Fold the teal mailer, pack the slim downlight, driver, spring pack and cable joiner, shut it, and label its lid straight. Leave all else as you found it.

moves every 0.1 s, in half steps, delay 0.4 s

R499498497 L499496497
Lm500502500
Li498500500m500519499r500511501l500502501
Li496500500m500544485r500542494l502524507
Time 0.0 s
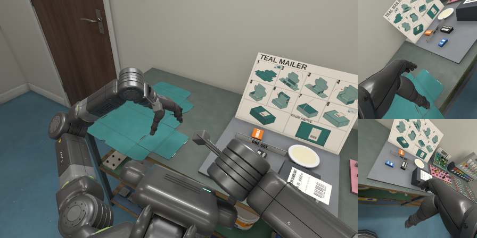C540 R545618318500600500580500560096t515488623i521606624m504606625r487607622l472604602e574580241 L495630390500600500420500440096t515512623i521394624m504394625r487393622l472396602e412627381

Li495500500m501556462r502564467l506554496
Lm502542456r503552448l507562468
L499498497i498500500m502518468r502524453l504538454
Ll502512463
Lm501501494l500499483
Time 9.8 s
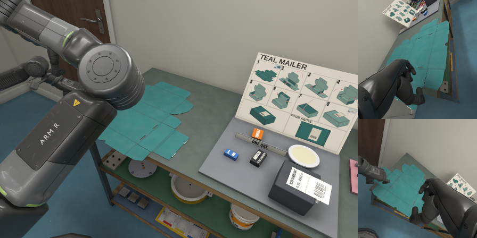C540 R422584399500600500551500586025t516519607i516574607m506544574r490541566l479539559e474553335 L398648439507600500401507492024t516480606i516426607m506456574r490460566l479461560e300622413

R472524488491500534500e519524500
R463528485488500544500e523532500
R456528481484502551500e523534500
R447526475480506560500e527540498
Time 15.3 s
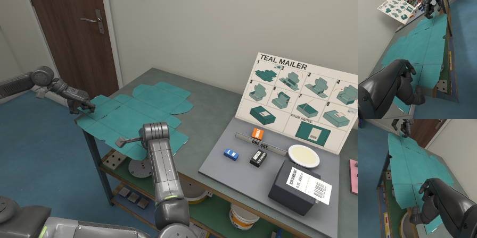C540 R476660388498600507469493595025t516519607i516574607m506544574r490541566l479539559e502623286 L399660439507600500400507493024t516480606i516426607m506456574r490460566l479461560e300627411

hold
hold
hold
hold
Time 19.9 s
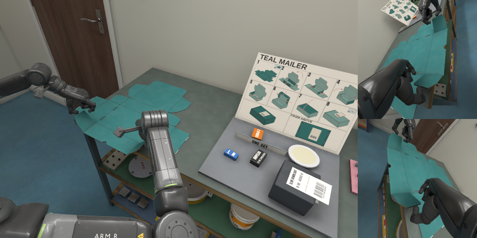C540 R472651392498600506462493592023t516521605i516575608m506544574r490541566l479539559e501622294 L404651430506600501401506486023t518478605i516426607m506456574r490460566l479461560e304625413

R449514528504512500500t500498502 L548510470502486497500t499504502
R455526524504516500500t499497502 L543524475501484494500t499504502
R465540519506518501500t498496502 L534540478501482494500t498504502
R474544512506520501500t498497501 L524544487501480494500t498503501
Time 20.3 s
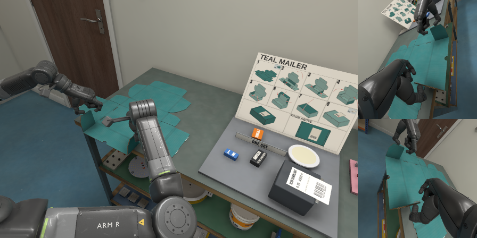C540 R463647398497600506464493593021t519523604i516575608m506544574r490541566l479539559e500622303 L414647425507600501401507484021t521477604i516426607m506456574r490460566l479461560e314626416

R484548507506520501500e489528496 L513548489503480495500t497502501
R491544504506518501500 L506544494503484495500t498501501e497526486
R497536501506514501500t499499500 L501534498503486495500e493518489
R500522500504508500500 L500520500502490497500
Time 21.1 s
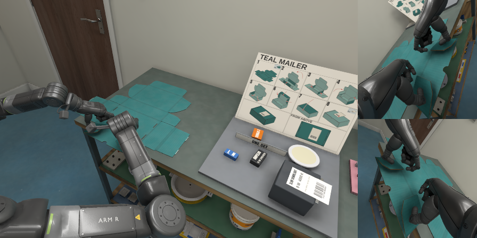C540 R453660404498599513486487598025t517519606i516575608m506544574r490541566l479539559e494632307 L425660420512599505408513463026t517482607i516426607m506456574r490460566l479461560e320636412

Rt502500500 Lt501499499
Rt502501500
hold
L498500499
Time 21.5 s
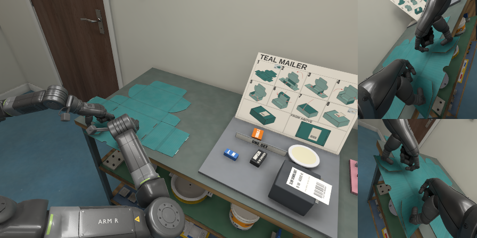C540 R453662404498599514487486598026t517518606i516575608m506544574r490541566l479539559e494632306 L425662420512599505409513461026t517482607i516426607m506456574r490460566l479461560e320637411

R498500499
hold
R498498499
R498498499
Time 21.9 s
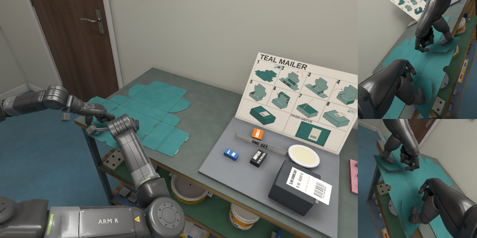C540 R453662404498599514487486598025t519519606i516575608m506544574r490541566l479539559e494632306 L425661420512599505409513461025t518481606i516426607m506456574r490460566l479461560e320637411

hold
hold
hold
Lt501501501
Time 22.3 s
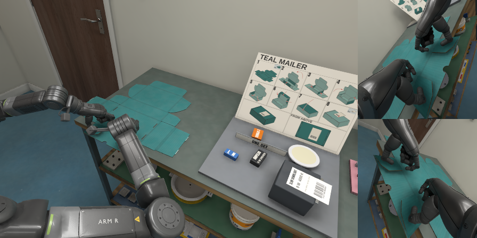C540 R453662404498599514487486598025t519519606i516575608m506544574r490541566l479539559e494633306 L425662420512599506409513461025t518480606i516426607m506456574r490460566l479461560e320637411

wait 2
Rt499500500 Lt500501500
hold
Rt501500500 Lt499500500
Rt501500500
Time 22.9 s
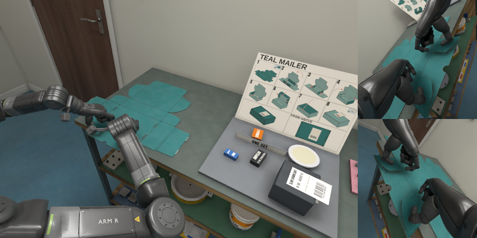C540 R453662404498599514487486598025t519519606i516575608m506544574r490541566l479539559e494633306 L425662420512599505409513461025t519481606i516426607m506456574r490460566l479461560e320637411

R499494497t501500500 L498494499
R498472499t499500500 L498472499
R500444500 L500444500
R506416501 L500416504
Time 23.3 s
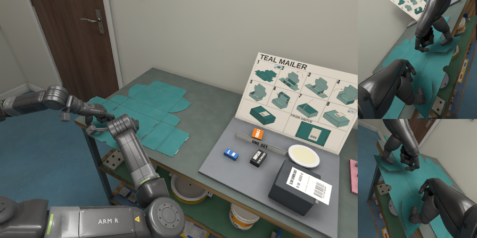C540 R453662404498599514487486598025t519519606i516575608m506544574r490541566l479539559e494633306 L425662420512599505409513461025t519481606i516426607m506456574r490460566l479461560e320637411

R517406503500498500500t498500501 L495406516500504500500t499500500
R554424516498492499500 L487424553499510502500
R589456530494486499500t498500500 L478458592498516503500
R612486539494480499500 L474486617497518505500t499500500
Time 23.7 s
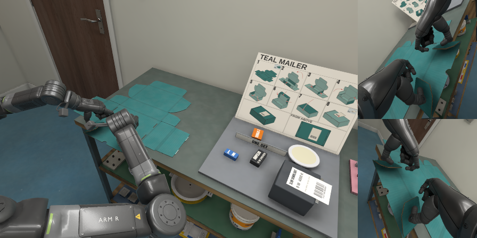C540 R453655405498599514487486598025t518519606i516575608m506544574r490541566l479539559e495631307 L425655420512599506409514461025t518481606i516426607m506456574r490460566l479461560e321635413

R615502541496480500500 L475502623500518504500
R613518544497482498500 L484518621500518504500
R605528551497484498500 L493528617501516503500
R591542559499488497500 L505540608501512503500
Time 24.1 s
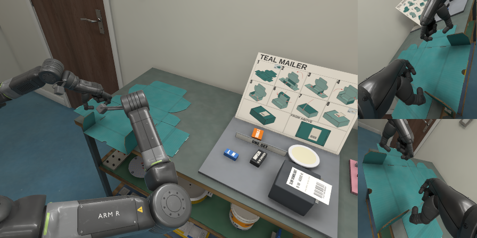C540 R466642409498599511480489597025t516519607i516575608m506544574r490541566l479539559e498622310 L422642433511599504406512468025t517481606i516426607m506456574r490460566l479461560e321626417

R578550565499490497500 L515550600501510503500
R556544554499494497500 L516544575
R537532536499496497500 L511532551502504501500
R527522525 L509522536
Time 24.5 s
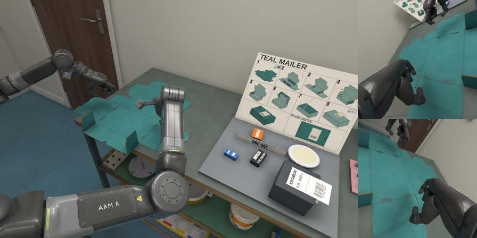C540 R488647419496600508468492594025t516519606i516575608m506544574r490541566l479539559e496619316 L419647458508600501403508479025t517481606i516426607m506456574r490460566l479461560e325622419

R524518522501498498500 L509518531502502501500
R525518524 L509518531502502501500
R525520524499498497500 L508520533502502501500
R514514515 L506514522502502501500
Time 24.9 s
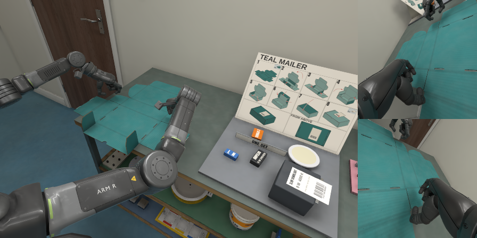C540 R499655429497600507464493593025t516519606i516575608m506544574r490541566l479539559e489617330 L422655473507600500402507484025t517481606i516426607m506456574r490460566l479461560e337620419

L500504507
R500498496500500500500
hold
hold
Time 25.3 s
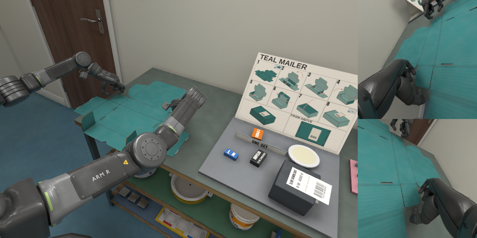C540 R504659435497600507462493592025t516519606i516575608m506544574r490541566l479539559e482611341 L424659480507600501401507485025t517481606i516426607m506456574r490460566l479461560e347617419

hold
hold
hold
hold
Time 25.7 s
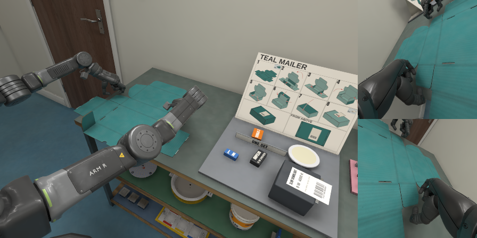C540 R505660435497600507462493592025t516519606i516575608m506544574r490541566l479539559e478608345 L424660480507600501401507486025t517481606i516426607m506456574r490460566l479461560e349616418

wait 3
Re504492498
hold
Re503488499
hold
Re501486503
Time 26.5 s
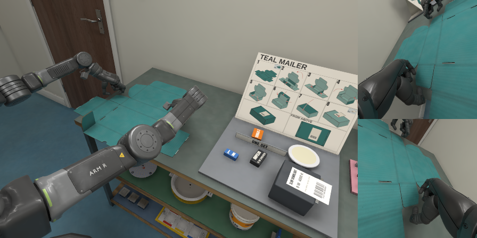C540 R505660435497600506462493592025t516519606i516575608m506544574r490541566l479539559e478608345 L424660480506600501401507486025t517481606i516426607m506456574r490460566l479461560e349616418

hold
Re498488503
hold
Re497490505
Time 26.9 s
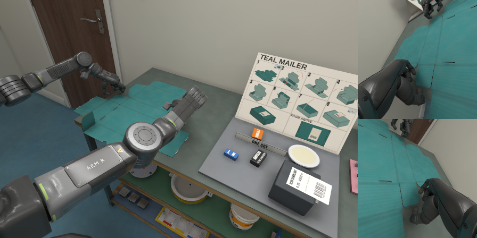C540 R505660435497600506462493592025t516519606i516575608m506544574r490541566l479539559e480606344 L424660480506600501401507486025t517481606i516426607m506456574r490460566l479461560e349616419

hold
Re495490504
hold
hold
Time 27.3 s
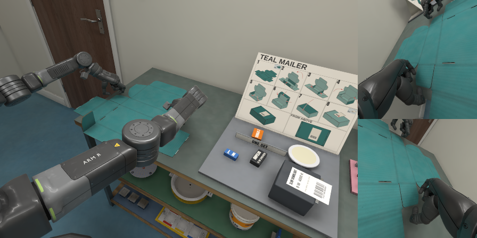C540 R505660435497600507462493592025t516519606i516575608m506544574r490541566l479539559e480604344 L424660480506600501401507486025t517481606i516426607m506456574r490460566l479461560e349616419

hold
R496500495
R496510495 L499508497
R495520497 L498520499
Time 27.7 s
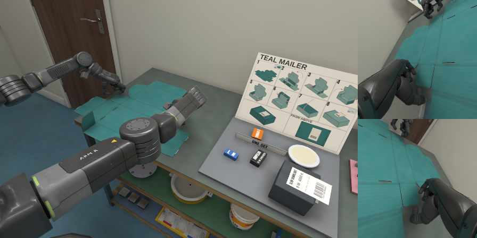C540 R505660435497600506462493592025t516519606i516575608m506544574r490541566l479539559e480602344 L424660480506600501401507486025t517481606i516426607m506456574r490460566l479461560e349616419

R495522497 L498524499
R495518497e471520522 L499518497
R496510495e477512514 L500510496
R493504496e489506507 L501504494
R490502497t501500500e498502499 L505500491
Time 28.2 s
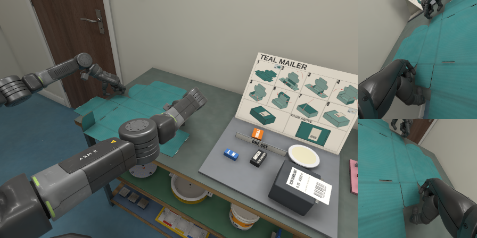C540 R505662435497600507462493592025t516519606i516575608m506544574r490541566l479539559e479604345 L424662480506600501401507486025t517481606i516426607m506456574r490460566l479461560e349617418

R487502499e506502494 L508500491
R486500501 L510500492
R487500499 L508498491i500499501
R483502490 L501498482t501499500
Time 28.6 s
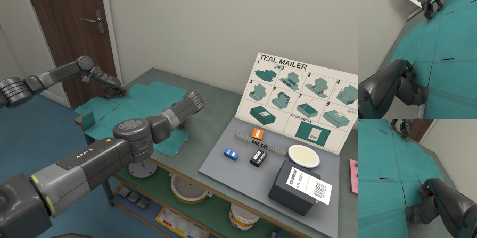C540 R505665435497600507462493592024t516519606i516574607m506544574r490541566l479539559e475606348 L424665480507600501401507486025t516481606i516426607m506456574r490460566l479461560e350618418

R477500479i500501500 L493500473
R472500469t504501500 L488500465t504498499
R470500464i500501501 L484500460
R466500456t505501500 L479500450t505498499e440526499
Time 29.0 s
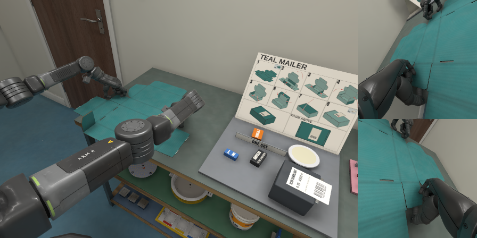C540 R504665436497600507462493592025t515519606i516574607m506544574r490541566l479539559e476606347 L426664479506600501401506486026t515482607i516426607m506456574r490460566l479461560e351618417

R461500449 L474500442t506498499e432524497
R458500442t506501500 L472500437
R460498446 L477498442t506498499
R471490466t506501500 L487488460i499501500
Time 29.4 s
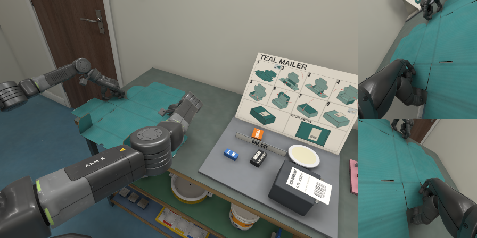C540 R501665431498600507462493592025t514519606i516574607m506544574r490541566l479539559e489601335 L423664475506600501401507486026t513482607i517425608m506456574r490460566l479461560e342623418

R481478489t506502499 L501476479t506497499
R485464502t506503499 L509462489t506497498
R480456507 L513456489
R473452510t506504498i500499500 L521452485t506496498
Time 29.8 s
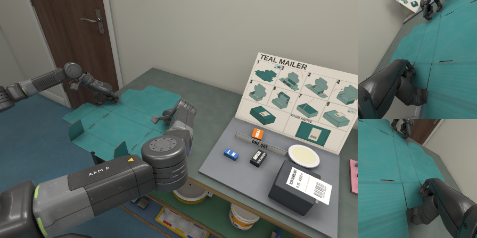C540 R495664420498600507462493592026t515518607i517575608m506544574r490541566l479539559e498597322 L417664464506600502401507486026t515482607i517425608m506456574r490460566l479461560e328627417

R467454513e493468512 L528452480
R460458516t506505498 L535458477
R455464520 L540464475
R451474524 L544474473
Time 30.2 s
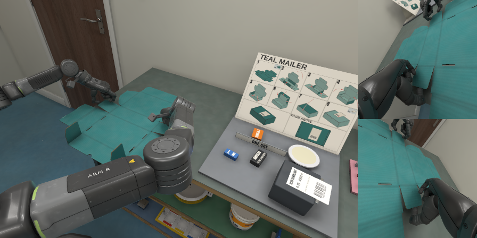C540 R493659419498600506462493592027t516517608i516575608m506544574r490541566l479539559e499593320 L417659462506600501401506486026t517482607i516426608m506456574r490460566l479461560e326626417

R448482525 L548480470t502500500
R445492525500504500500 L549490469500496500500
R447500526500508500500 L549498469501490498500t500501501
R447510526503512499500t500499501e478480529 L548508470502488497500t500502501
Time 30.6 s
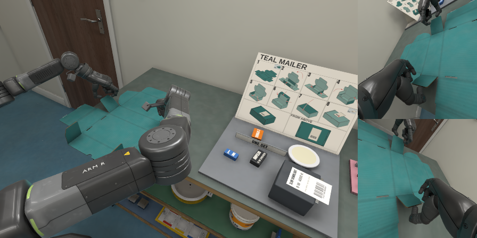C540 R488650422497600507462493592024t518520605i516574608m506544574r490541566l479539559e497587322 L422650459506600501401507486023t519479605i516426608m506456574r490460566l479461560e331622419

R451520524504516500500t499497501e477478526 L544520473500486496500t499502502
R461534519506518501500t498497502e479486527 L537534478500482496500t498503502
R472544516506520501500t498496502e480494525 L528546484501480494500t498503502
R482548510506520501500t497498501e482498522 L518548490504480493500t498502501
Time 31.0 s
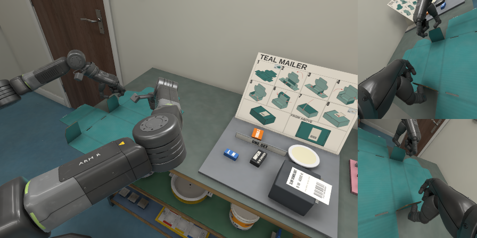C540 R478647428497600506464493593021t521523604i516574608m506544574r490541566l479539559e494584327 L432646454507600501402507483022t520478605i516426608m506456574r490460566l479461560e338621419

R488542504504518500500t498498501e484498519 L509544493503482495500t498501500
R494526499504510500500t498499500e492504514 L502528497
R497508498503504499500e497502505 L501508498501496498500
R501500498
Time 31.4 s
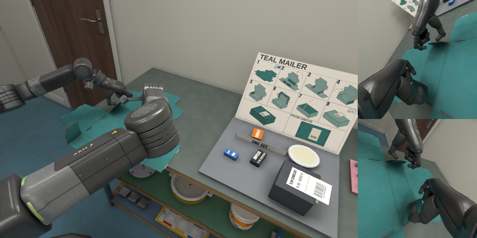C540 R471653433497600509476490597024t520520606i516574608m506544574r490541566l479539559e490580333 L440653450509600502405510472025t519481607i516426608m506456574r490460566l479461560e341625417

hold
hold
Rt501500500
Lt501500500
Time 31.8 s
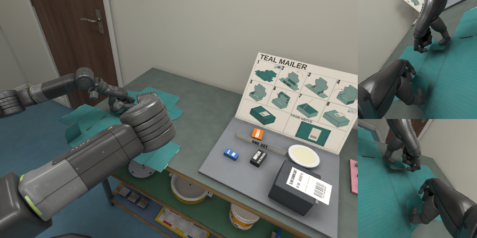C540 R469659434498599512484488598025t517519606i516574608m506544574r490541566l479539559e488580335 L441659449511599504407512464026t517482606i516426608m506456574r490460566l479461560e340629415

L499500502
Rt501500500 Lt501499500
Lt501499500
Rt501500500
L499498497
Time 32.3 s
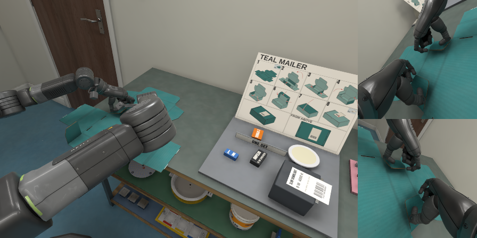C540 R469659434498599512484488598025t518519606i516574608m506544574r490541566l479539559e488580335 L441659449511599505407512464026t517482606i516426608m506456574r490460566l479461560e340629415

Lt501500500
R498504499500502500500t501501500 L499504497500496500500e497498501
R498514499503506499500 L498514499501494498500
R498514499504506500500e494500506 L498514499502494497500
Re503510499 L498510499
R499502497
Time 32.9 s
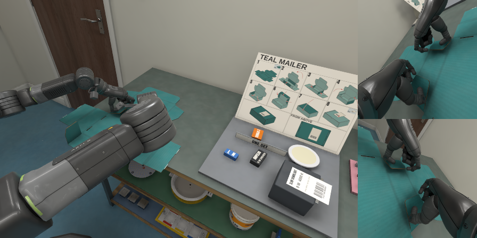C540 R469659434498599512484488598025t519519606i516574608m506544574r490541566l479539559e488580335 L441659449512599505408512464025t518481606i516426608m506456574r490460566l479461560e340629415

Rt499500500e508518495
Lt499500500
Rt499499501e507518497
Rt499499501
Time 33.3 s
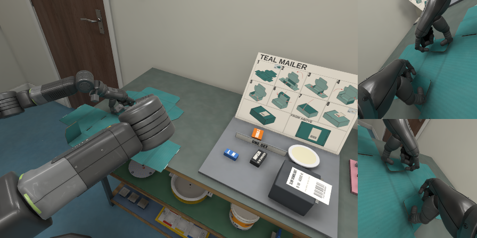C540 R469662434498599514487486598024t520520606i516574608m506544574r490541566l479539559e487580336 L441662449513599506409514461025t519481606i516426608m506456574r490460566l479461560e339630415

Re506514494
Rt499499500 Lt499501500
Rt499500500e505514496
Lt500501500
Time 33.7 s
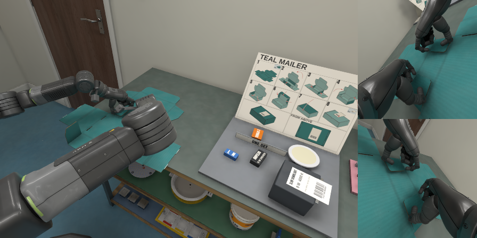C540 R469662434498599514487486598024t519519606i516574608m506544574r490541566l479539559e488582335 L441662450513599506409514461025t518481606i516426608m506456574r490460566l479461560e339630415

Rt499500500
Lt501500500
Lt501500500
Lt502500500
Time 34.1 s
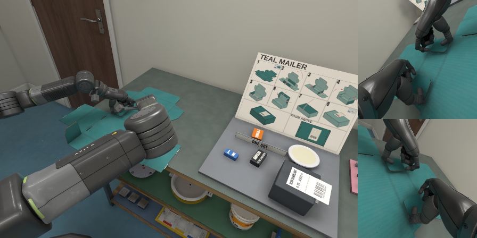C540 R469662434498599514487486598025t518519606i516574608m506544574r490541566l479539559e489584334 L441662450513599506409514461025t517481606i516426608m506456574r490460566l479461560e339630415

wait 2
Lt501500500
R499482497t500499500 L499490497
R499456497 L499476497
R496426495500502500500t501499500 L499460497
R492404490 L498450499
R477406465500504500500t499501500 L498442499t499500501
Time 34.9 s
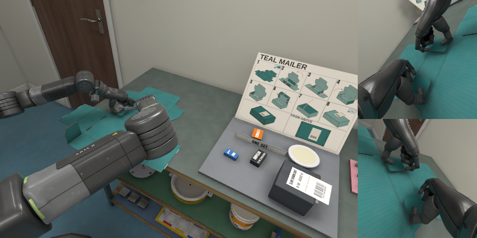C540 R469662434498599514487486598025t517519606i516574608m506544574r490541566l479539559e489584334 L441662450513599506409514461025t520481606i516426608m506456574r490460566l479461560e339630415

R458426433502510501500e516436446 L497434498500502500500t497500501
R443452405503514499500e523458439 L490430489499510502500t497500500
R437470395504514500500e527478435 L481434482499524506500
R428486394504514500500 L473452475499534509500
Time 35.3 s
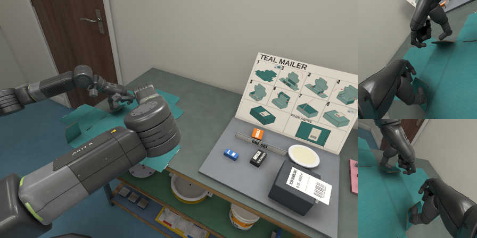C540 R469647432498599514488486598025t518518606i516574608m506544574r490541566l479539559e491578331 L441654449513599506409514461025t520481606i516426608m506456574r490460566l479461560e340628416

R423492398504514500500 L470466473499540509500
R411504407504514500500e509512489 L466480471498544511500
R401516420504514500500e495516525 L466484471498544511500
R392526431506512501500e482522557 L465488470498544511500e501496503
